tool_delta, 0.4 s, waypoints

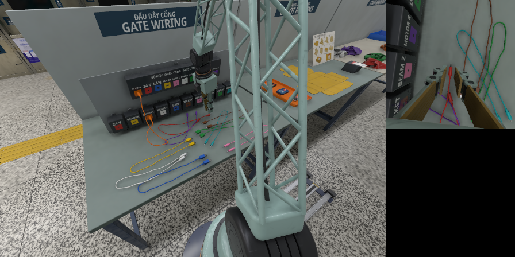R 99 565 760, 18 98 10, 50 0 -87, 23. Base. Head -29 44. Camera 631, 0 70 71, 100 0 0

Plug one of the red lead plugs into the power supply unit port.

R485500535502494495500 B500500500
